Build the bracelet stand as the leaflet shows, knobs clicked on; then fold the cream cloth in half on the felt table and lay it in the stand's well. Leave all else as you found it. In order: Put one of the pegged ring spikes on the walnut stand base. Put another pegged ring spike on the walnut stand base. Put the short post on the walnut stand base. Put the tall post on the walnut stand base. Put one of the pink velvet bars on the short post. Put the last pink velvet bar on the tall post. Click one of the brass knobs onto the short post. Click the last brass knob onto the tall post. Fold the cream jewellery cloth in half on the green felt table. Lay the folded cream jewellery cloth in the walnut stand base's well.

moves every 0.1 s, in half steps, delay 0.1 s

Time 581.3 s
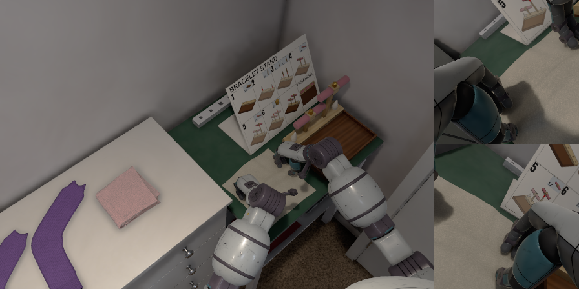C557 R563835443501600499436501577028t522534653i530582654m505582654e643803334 L528832411500600500547500412028t521466653i530418655m506418655e485810290

hold
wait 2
R503500497 L500502500
R506500494501500501500 L500506500503502500500
R507502493503500503500 L499508501504502501500
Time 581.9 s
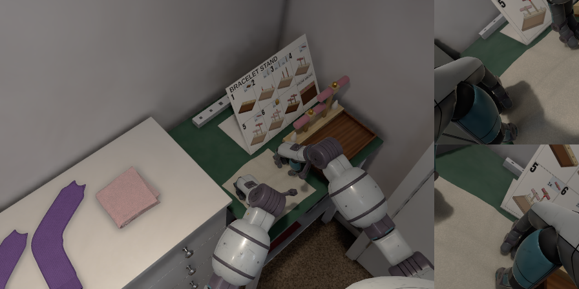C557 R564835443501600500436501577028t522534653i530582654m505582654e644804333 L528832411500600501547501412028t521466653i530418655m506418655e485810290

R507504493 L500510500
R504504496 L500508500501500501500
L500508500
R500504500
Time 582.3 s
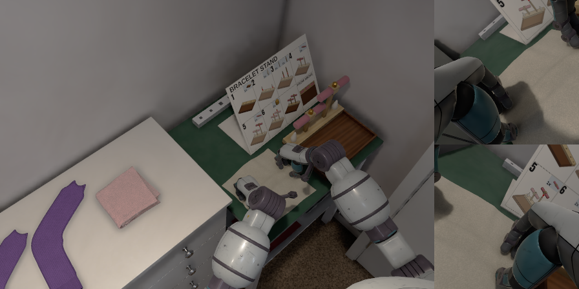C557 R565835442500600501436499577028t522534653i530582654m505582654e645804332 L527834411499600502546502411028t521466653i530418655m506418655e484810289

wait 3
R500502500
R500504500 L500504500
R500506500 L500506500
R500508500
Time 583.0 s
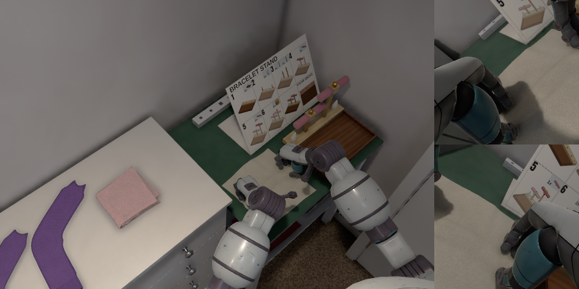C557 R565836442500600501436499577028t522534653i530582654m505582654e645804332 L527834411499600502546502411028t521466653i530418655m506418655e484810289

R500510500
L501506499
R500508500 L503506497
R503508500t500499501 L504506496
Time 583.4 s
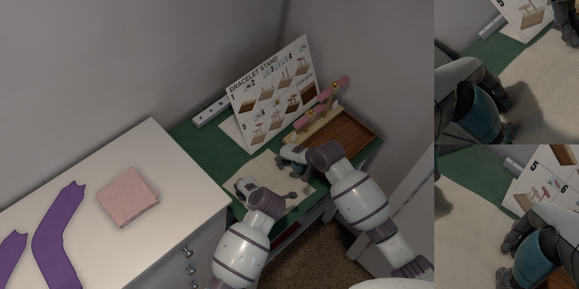C557 R565836442500600500436500577027t521534653i530582654m505582654e645804332 L528834410499600502546502411026t521464653i530418655m506418655e485810288

L506506497
R503508500500500500500 L504506499499500499500t500504501
R500508500496500499500t500498501 L503506500496500499500
R500506500 Lt501506502
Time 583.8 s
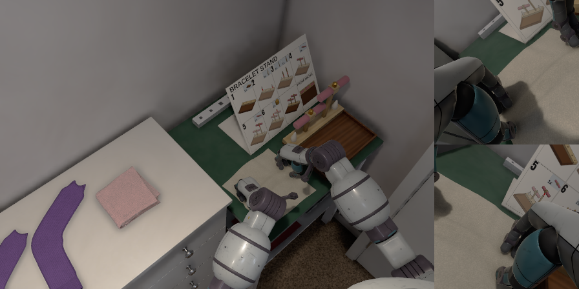C557 R565836442500600500436500577026t522536653i530582654m505582654e645804332 L528834410500600502546502411025t521463653i530417655m506418655e485810288

Rt500496500
Rt500497500 Lt501505501
R500508500
Rt500498500
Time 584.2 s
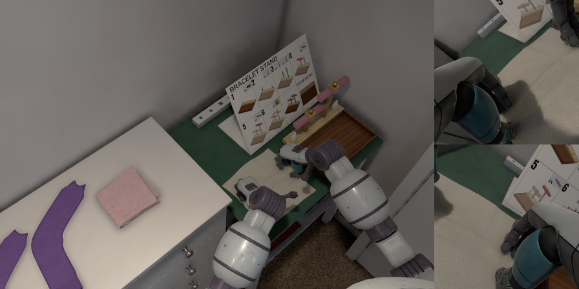C557 R565836442500600499436501577029t521533653i530582654m505582654e645804332 L528834410500600501546501411027t521465653i530417655m506418655e485810289

Lt501506501
Li500501500
Ri500500501 Li500501499
Rt500500501i500501500
Rt500506499i500498500m500499500 Lt501498500i500504500m500504500
R500508503t501513497i500494498m500496499 L500506503t500496500m500505500
R497508506t502518495i500490497m501494498 L499506504t500496500m500505500
R497506506500500500500 L497506506t501495500i500505500m500504500
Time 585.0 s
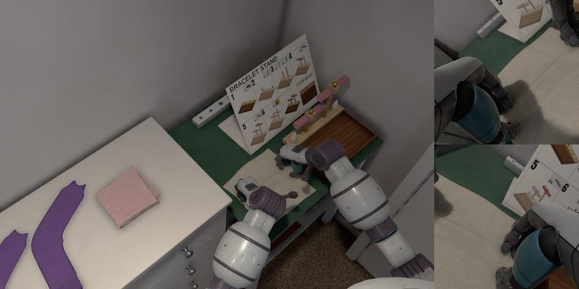C557 R565836442500600499436501577019t522541652i530580654m506580654e644804333 L528834410500600500546500411023t521465654i530421655m506422655e485810289

R497506506i500493498 L496508507t501495499i500503499m500501499
R497504506t500503500i500496500m500498500 L496508507t502488497i500507498m500503498
R496502504t498487504i500508503m499503502 L496508507t502481495i500509497m500505498
R496502504t498490504i500505503m499500502 L496508507t502482495i500509498m500505499
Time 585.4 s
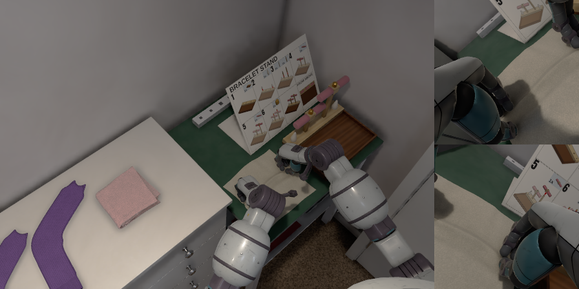C557 R564836443500600499436501577003t523551649i530572652m506576652e644804333 L528834411500600500546500411017t521463653i530425654m506425654e485810290

R496504504t499491503i500507502m500504502 L496506504i500506498
Rt500503500i500499500m500500501 Lm500502500
Rt501511497i500495498m500497499 Lt500499500i500501500
Rt501515496i500492498m500496499 Lt500502501i500499501m500500501
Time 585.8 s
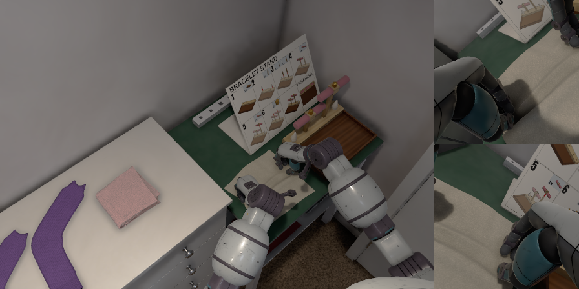C557 R563836443500600499436501577014t522542652i530576654m506577654e643804334 L527835412500600500546500411000t522447649i530432652m506430652e485810290

Lt500504502m500499501
Ri500496499m500497499 Lt500505502i500498501
Rt500502499m500497499 Lt500504502i500497502
Rt500501500i500498500 Lt500505502
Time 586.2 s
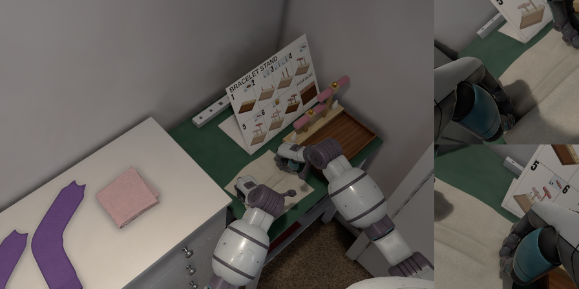C557 R563836443500600499436501577000t523554649i530570652m506575653e643804334 L527834412500600500546501411000t522450651i530432653m506430653e485810290

Rt500499501i500499501m500499501 Li500497501m500499501
Rt500497501i500500501
Rt500497502i500501501 Lt499504501
Rt499489503i500505502m500501501 Li500498501
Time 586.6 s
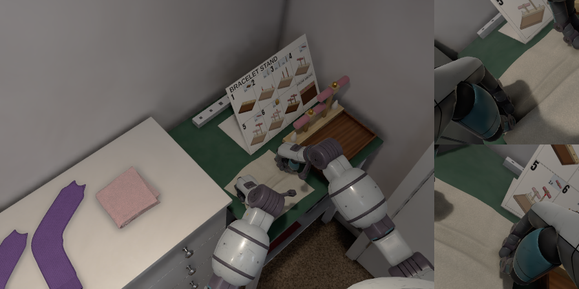C557 R563836443500600499436501577000t522552650i530569653m506573653e643804333 L527834412500600501546501411001t522452652i530430653m506430654e485810290

R500502500i500507502m500503502 L500500500
Rt500491502i500507502
Rt500492501i500507501m500503501 L500502503
Rt500494501i500506501m500503501
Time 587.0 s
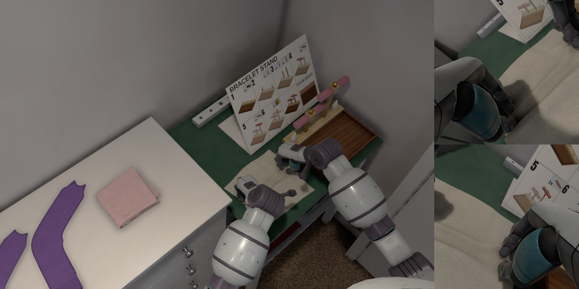C557 R563836443500600499436501577009t521544653i530572654m506574654e643804334 L527834412500600500546500411004t522454652i530430654m506429654e485810290

R499504501
Rt500496501
Rt500494501i500506502m500505501
Rt500490500i500510501m500509500 Lt500504501i500496501m500496501
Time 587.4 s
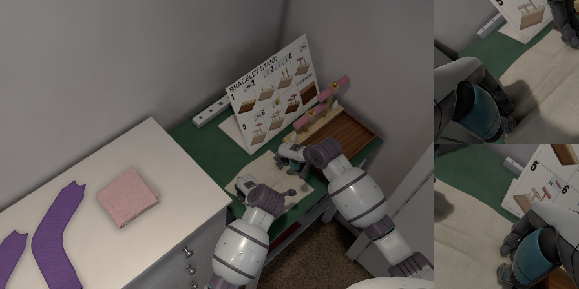C557 R563836443500600499436501577017t521539653i530576655m506576655e643803334 L527834412500600500546500411005t521455653i530430654m506429654e485810290

Rt500488500i500513501m500512500 Lt500509501i500491501m500491501
Rt500493500i500513500m500510500 Lt500512500i500488500m500489500
Rt500499500i500511500m500507500 Lt500511500i500488500m500490500
Rt500503500m500503500 Lt500508500i500491500
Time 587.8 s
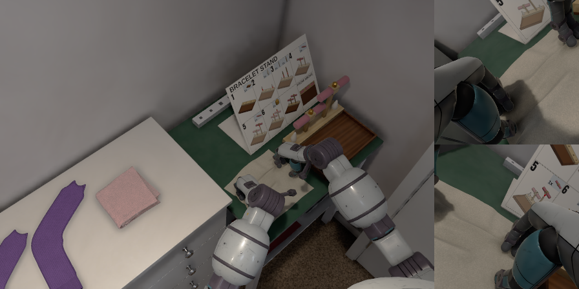C557 R563836443500600499436501577038t521529654i530587654m506587654e643804334 L527834412500600500546500411025t521465653i530419654m506419654e485810290

Rt500505499i500503500 Lt500506500
Rt501510498i500495499m500497499 Lt500502500
Rt501515497i500490499m500495499 Li500498501
Rt501516496i500488498m500493499 Lt500499501
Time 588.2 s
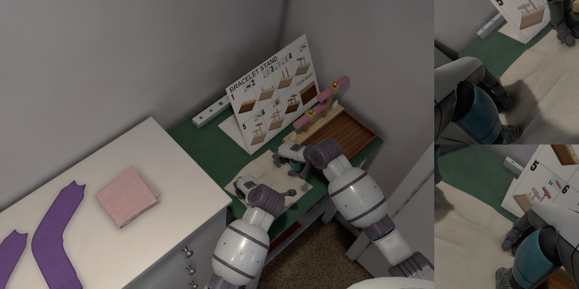C557 R563836443500600499436501577026t522539652i530584654m506586654e643804334 L527834412500600500546501411032t521469653i530416654m506416654e485810290

Rm500495499 Lt501493499i500502499m500502499
Rt500505499i500495499 Lt501488498i500505499m500504499
R500498500t500498501i500500501m500499500 L499500501t501487497i500506499m500505499
R500488500t499483504i500507502m500502502 L500488500t501492498m500503499
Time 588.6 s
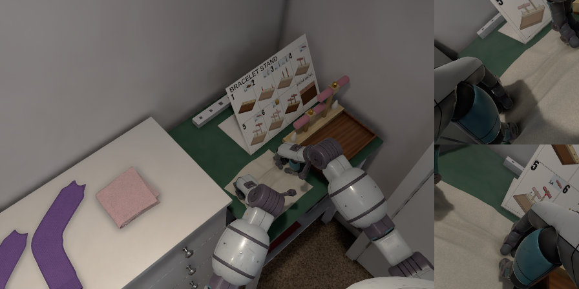C557 R563836443500600499436501577009t523549649i530576652m506582653e643804334 L527834412500600500546500411022t522462652i530419653m506419654e485810290

R503476497501500499500 L501476496t500498500i500501500m500502500
R514470486504500501500 L511470486503500500500t499510502i500495501m500496501
R527474470507500504500 L520474474506498503500
R538488456509500508500t500499500 L531486463510498504500
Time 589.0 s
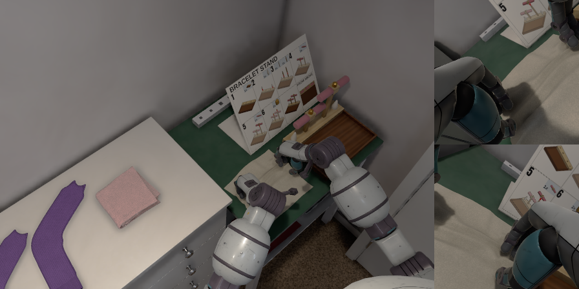C557 R565831442500600501436499577030t521533653i530582654m506584655e644803333 L528830411500600502546502411022t522461652i530419654m506419654e485810290

R539496452509500508500 L534496460513500507500
R539506454509500508500 L532506462511500506500
R531510463509498506500 L527512467509500506500e500510472
R522518474 L518518479
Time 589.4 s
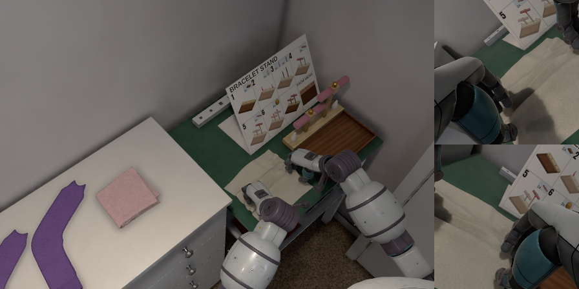C557 R572830433494600508436490576030t521533653i530583654m506584655e654806322 L535829403496599510547510412029t521467653i530417654m506417654e487813284

R511522486501500501500 L510520487
hold
R500508497
R500500500 L501500501
